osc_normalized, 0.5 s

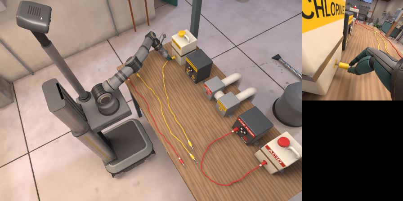R 616 121 915, 52 -12 -84, -22 -97 0, 0, tips 8 33 105, 13 47 106, 6 38 53. Base. Camera 95 -781 2106, 16 48 -86, 88 -47 -10

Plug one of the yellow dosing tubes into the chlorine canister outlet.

[0.078, 0.001, -0.004, 0.000, 0.000, 0.000, 1.00, 0.000, 0.000, 0.000, 0.000, 0.000, 0.000, 0.000, 0.000, 0.000, 0.000, 0.000, 0.000]
